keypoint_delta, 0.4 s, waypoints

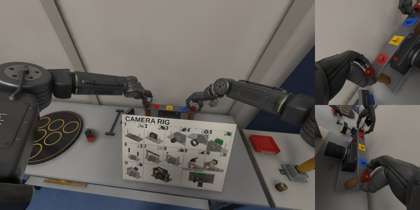R 190 481 469, 0 100 0, -78 0 62, 38, tips 13 14 105, 21 64 105, 5 65 106, -8 35 49, -18 34 44. L -57 479 500, 0 100 0, -40 0 -92, 36, tips 18 -17 104, 20 -64 105, 5 -66 105, -8 -33 51, -18 -33 46. Base. Camera 1429, 0 70 72, 100 0 0

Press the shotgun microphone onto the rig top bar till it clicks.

R500500500503500497496500503t500497500i500502500m500501500r500499504l500499504 L499494499499499497502499505t495503500i500498500m500499500r500500503l500500504 B500500500
